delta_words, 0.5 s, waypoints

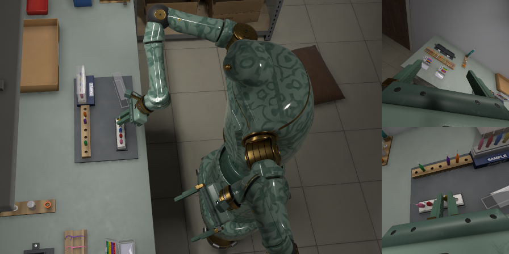R -132 1719 1019, -70 71 -8, -12 0 99, 11. L 102 1376 506, -81 53 -25, -40 -20 89, 110. Base. Camera 2573, 7 86 50, 100 -8 0

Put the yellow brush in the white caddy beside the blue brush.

R right 1 down 4 tipaway 0 close 3 L right 0 tipaway 0 B500500500
